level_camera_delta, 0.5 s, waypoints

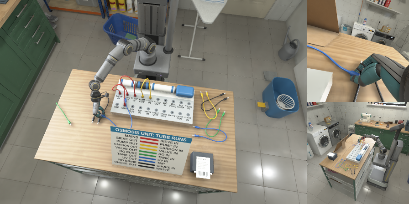R -313 1179 487, 40 89 -22, -48 0 -88, 2, tips 13 27 104, 13 47 105, 5 37 57. Base. Camera 1191, 2 89 45, 100 -2 0

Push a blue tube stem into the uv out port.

R508470492492502487498t501517494i503484493m500500497 B500500500
